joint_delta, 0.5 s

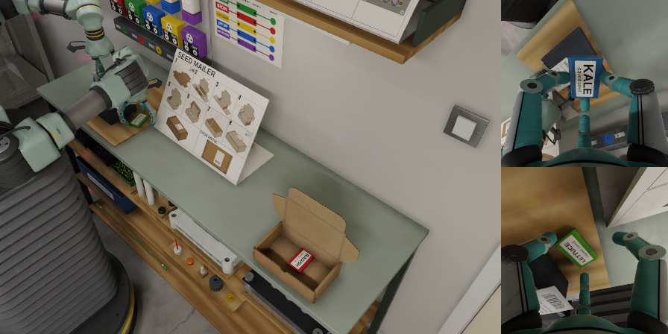R joints 96 -1 -118 69 -95 78 0, 547 33 37, 0 -1 -100, -74 -68 0, 93, tips 0 -55 147, 47 27 147, -47 27 147. L joints 104 33 -103 94 -111 101 113, 532 171 167, 2 0 -100, 8 100 0, 47, tips 0 34 146, 28 -16 146, -25 -14 145. Torso joints 330. Base. Camera -111 -1128 1106, 51 47 -72, 68 -73 0

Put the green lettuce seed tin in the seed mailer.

R485498496494494488505486t500504500i495497500m504497500 L525545518790506482508485t500491498i491509496m504504498 B500500500
